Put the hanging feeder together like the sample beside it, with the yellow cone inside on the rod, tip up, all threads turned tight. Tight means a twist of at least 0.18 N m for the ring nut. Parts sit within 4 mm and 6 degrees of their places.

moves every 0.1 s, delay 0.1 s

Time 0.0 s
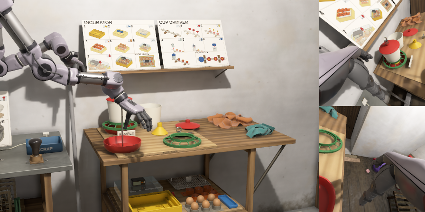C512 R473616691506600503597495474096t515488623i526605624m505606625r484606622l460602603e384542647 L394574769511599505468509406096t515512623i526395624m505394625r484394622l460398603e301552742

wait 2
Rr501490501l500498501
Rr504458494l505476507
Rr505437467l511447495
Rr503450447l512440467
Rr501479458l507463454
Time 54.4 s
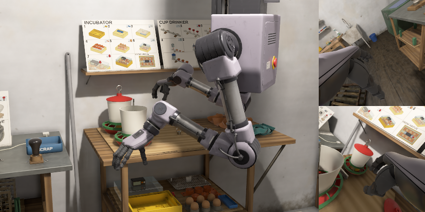C512 R498601779472595511439474575050t515515624i523579625m505579625r489540566l473538559e592591714 L472625600489599505590508542096t515512623i526395624m505394625r484394622l460398603e568602564

R521528542492513501500
R521527542492513501500
R520527541492513500500
R520527541492513500500
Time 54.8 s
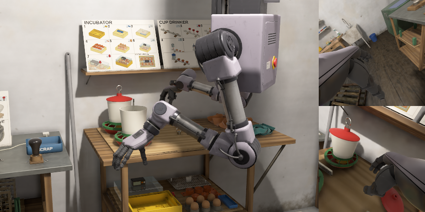C512 R507613797472596504456484588050t515515624i523579625m505579625r489540566l473538559e593585721 L472625600489599505590509542096t515512623i526395624m505394625r484394622l460398603e568602565

R520527540492513501500
R519525537493512500500
R516521532494510500500
R510515522496507500500
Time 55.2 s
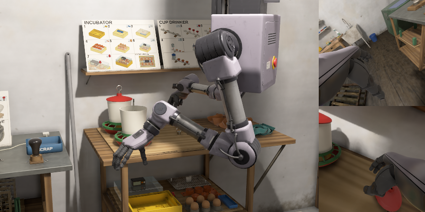C512 R516624814471596497473495596050t515515624i523579625m505579625r489540566l473538559e586580726 L472625600488599505590509542096t515512623i526395624m505394625r484394622l460398603e568602565

R506510514498505500500
R503506506
R500502501
hold
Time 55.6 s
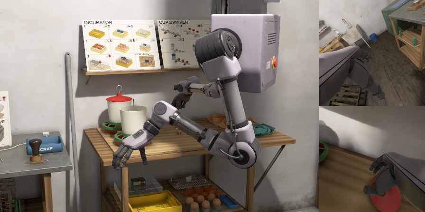C512 R519629821470595494481500598050t515515624i523579625m505579625r489540566l473538559e580577729 L472625600488599504590509542096t515512623i526395624m505394625r484394622l460398603e568602565

hold
B501500499
B503498489
B508496473
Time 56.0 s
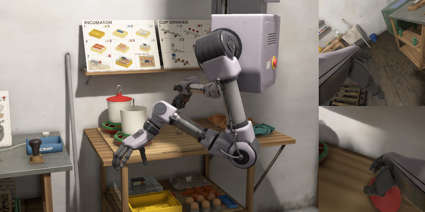C512 R520629821471595495481500598050t515515624i523579625m505579625r489540566l473538559e581577729 L472625600489599504591509542096t515512623i526395624m505394625r484394622l460398603e567602565

B512494460
B512493459
B509495471
hold
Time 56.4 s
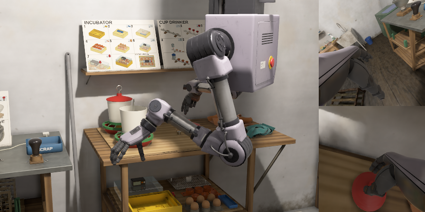C512 R540629831470595498492499600050t515515624i523579625m505579625r489540566l473538559e591577732 L468625616489599506594509532096t515512623i526395624m505394625r484394622l460398603e559602571

hold
hold
hold
hold
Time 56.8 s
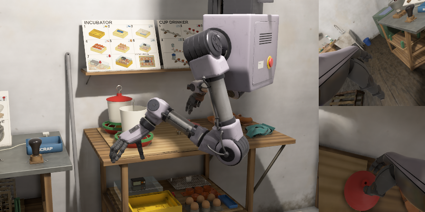C512 R541629831470595498493500600050t515515624i523579625m505579625r489540566l473538559e590577732 L468625617489599506595509531096t515512623i526395624m505394625r484394622l460398603e559602571

hold
hold
R499506500t500503500i500497500m500497500
R498513500t500502500i500499500m500499500
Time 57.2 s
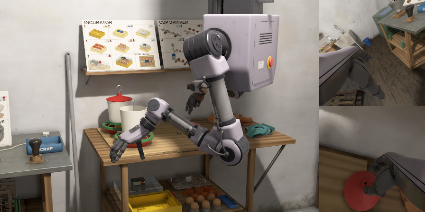C512 R541630831470595498493499600048t515515624i523579625m505578625r489540566l473538559e590577732 L468625617489599506595509531096t515512623i526395624m505394625r484394622l460398603e559602571

R497520499t500508500i500497500m500497500r500500499l500500499
R497523500t500501500i500499500m500499500r500500501l500500501
R498520500500500499500t500501500i500499500m500499500l500500501
R499515500t500509499i500494500m500494499r500500499l500500499
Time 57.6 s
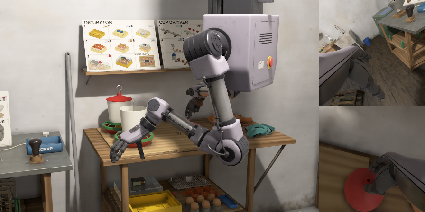C512 R540638831470595498492500600042t515519624i523576625m505576625r489540566l473538560e585577732 L468625617489599506595509531096t515512623i526395624m505394625r484394622l460398603e559602571

R499512500t500500501i500499500m500499500r500500499l500500499
R500510500500500500500t500503500i500497500m500497500
R499506500t500495500i500501500m500502500r500500501l500500501
Rt500497500m500501500
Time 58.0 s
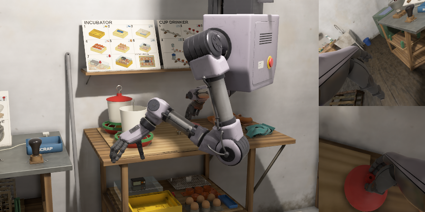C512 R540642831471596498492500600036t515522624i523573625m505573625r489540565l473538559e581575732 L468625617489599506595509531096t515512623i526395624m505394625r484394622l460398603e559602571

hold
hold
Rt500502500i500498500m500499500
Rt500506500i500495500m500495500
Rt500509500i499492500m500492500
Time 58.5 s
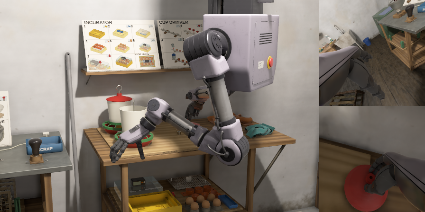C512 R540643831471596498492500600038t515520624i523573625m505574625r489540566l473538560e580575732 L468625617489599506595509531096t515512623i526395624m505394625r484394622l460398603e559602571

Rt500510500i499490500m500490500
Rt500504500i500495500m500495500
Rt500499500i500496500m500495500
Rt501508498i500496499m500497499r500500499l500500499
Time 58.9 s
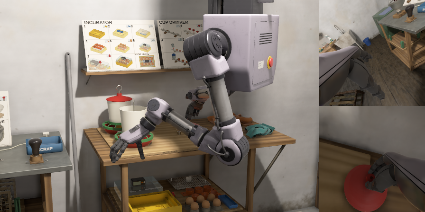C512 R540642831471596498492500600023t515527625i522565626m505566625r489540566l473538560e580575732 L468625617489599506595509531096t515512623i526395624m505394625r484394622l460398603e559602571

Rt501517495i499493497m500494497r500500497l500500497
Rt502525492i499490497m500491496
Rt502523492i499490497r500500497l500500497
R500500500i499489497m500490496r500500497l500500498
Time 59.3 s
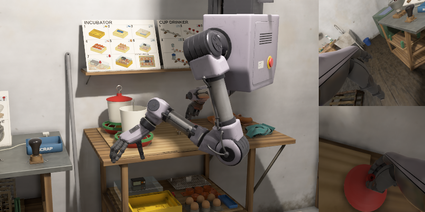C512 R540643831471596498492500600020t515529624i522563625m505565625r489540563l473538557e580575732 L468625617489599506595509531096t515512623i526395624m505394625r484394622l460398603e559602571

Rl500500498
Rt502521493r500500497l500500498
R500499500
R500493500m500489496r500501497l500501498
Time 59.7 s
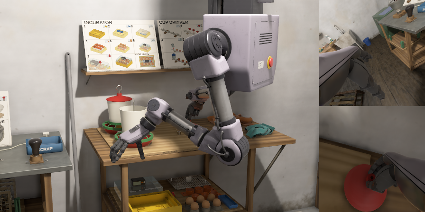C512 R540643831471596498492500600020t515530624i522563625m505565625r489540560l473538554e580575732 L468625617489599506595509531096t515512623i526395624m505394625r484394622l460398603e559602571

R500486499
R497481497500499500500
R493477493500498500500r500501498l500501498
R487474487500496500500
